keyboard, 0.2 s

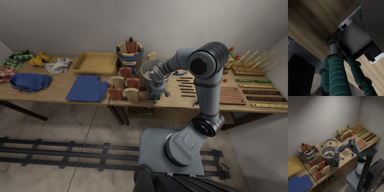R 87 653 390, 0 100 0, 6 0 100, 47. Base. Camera 675, 0 84 54, 100 0 0

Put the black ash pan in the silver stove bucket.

> r1 z8
